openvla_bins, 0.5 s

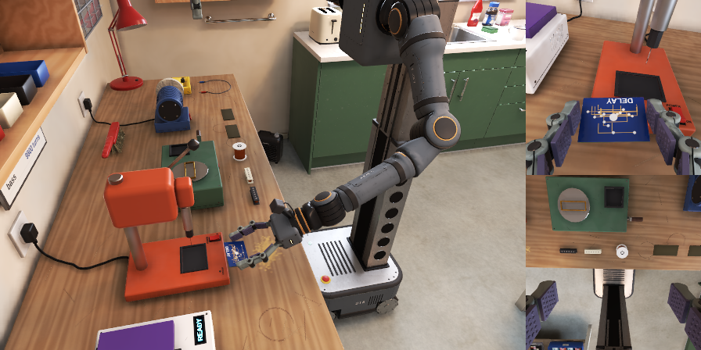R -182 -440 972, 0 81 59, -20 -57 79, 106. L -55 175 837, -90 43 7, -27 -67 69, 69. Camera 719, 0 -81 -59

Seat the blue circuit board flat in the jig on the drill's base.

128 128 128 128 128 128 255 108 122 153 113 153 107 139
